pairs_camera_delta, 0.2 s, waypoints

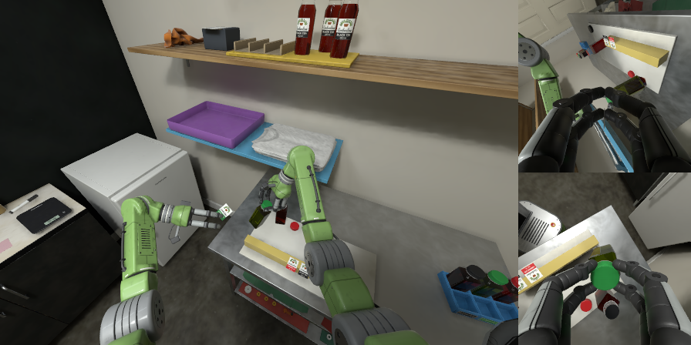R 34 129 765, -40 70 59, -47 -71 52, 20, tips 19 -17 146, 18 19 146, -18 20 146, -18 -19 145. L -146 171 672, 93 22 28, -33 24 91, 0, tips 19 6 146, 18 -7 146, -18 -7 147, -18 7 146. Base. Camera 827, 0 -76 -65

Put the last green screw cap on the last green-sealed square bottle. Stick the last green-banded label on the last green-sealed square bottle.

R: position x=+2 y=-13 z=-8 rotation rx=+12.0 ry=-22.2 rz=-11.7 grip=-15 thumb thumb_x=-1 thumb_y=+17 thumb_z=-7 index index_x=+3 index_y=-22 index_z=-9 middle middle_x=+3 middle_y=-24 middle_z=-10 ring ring_x=+2 ring_y=+22 ring_z=-9 | L: position x=+4 y=-1 z=+1 thumb thumb_x=+0 thumb_y=-3 thumb_z=-1 index index_x=+0 index_y=+4 index_z=-2 middle middle_x=+0 middle_y=+5 middle_z=-2 ring ring_x=+0 ring_y=-4 ring_z=-2 | base forward=+0 left=+0 turn_left=+0.0
